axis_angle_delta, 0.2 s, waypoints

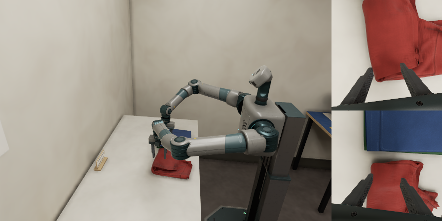R 623 -228 908, -2 11 -99, -99 10 3, 69. L 645 -34 911, -3 -9 -99, -99 10 2, 69. Base. Camera 494 1250 1869, 8 -90 -42, -99 -10 3

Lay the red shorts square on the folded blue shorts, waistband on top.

right position: 2.0 0.3 -0.3; rotation: 0.04 1.00 0.06 1.0; gripper: 7.2
left position: 1.9 0.0 -0.2; rotation: 0.04 1.00 -0.06 1.1; gripper: 7.2
base: 0.0 0.0 0.0
